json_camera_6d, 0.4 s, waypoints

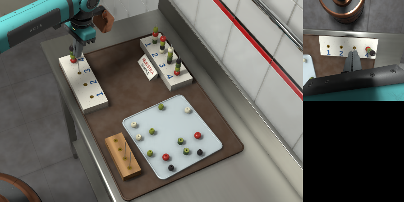R -253 -164 1361, -21 70 68, -67 -61 42, 1. Camera 1132, 5 -61 -79
{"arm": {"position": [-0.253, -0.164, 1.361], "rotation": [-0.709, 0.372, -0.599, -0.674, -0.607, 0.421], "gripper": 0.001}}

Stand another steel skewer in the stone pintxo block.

{"arm": {"position": [-0.253, -0.159, 1.369], "rotation": [-0.709, 0.373, -0.598, -0.674, -0.608, 0.420], "gripper": 0.000}}
